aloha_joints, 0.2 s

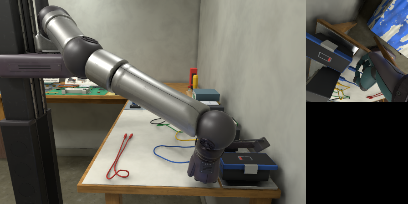R joints 55 107 76 28 128 -85 -117, 576 -247 45, 9 96 -27, -5 -27 -96, 0, tips 15 38 106, 20 53 109, 7 45 63, -10 43 56, -22 41 51. Torso joints 849. Base. Camera 439 -809 377, -3 96 -27, 100 3 0
[0.958, 1.867, 1.333, 0.497, 2.237, -1.483, -2.037, 0.00, 0.015, 0.038, 0.106, 0.020, 0.053, 0.109, 0.007, 0.045, 0.063, -0.010, 0.043, 0.056, -0.022, 0.041, 0.051, 0.849, 0.000, 0.000, 0.000]

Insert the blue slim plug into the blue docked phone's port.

[0.928, 1.868, 1.340, 0.454, 2.244, -1.493, -2.050, 0.00, 0.019, 0.047, 0.101, 0.021, 0.043, 0.102, 0.007, 0.045, 0.063, -0.010, 0.043, 0.056, -0.022, 0.041, 0.052, 0.849, 0.000, 0.000, 0.000]
